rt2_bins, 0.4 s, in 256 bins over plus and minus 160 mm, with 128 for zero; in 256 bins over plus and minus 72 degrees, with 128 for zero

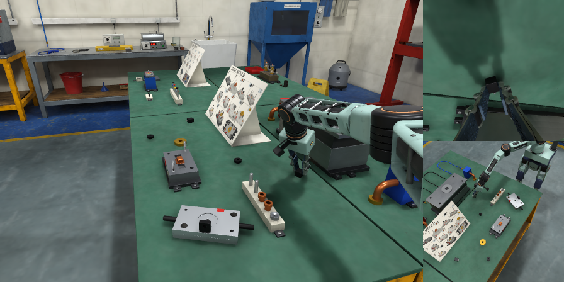R 736 -313 33, 25 -37 -90, 83 55 0, 22. Base. Camera -19 217 552, 87 -23 -43, -26 -97 0

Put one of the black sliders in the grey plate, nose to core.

0 133 150 150 128 128 131 255 128 128 128
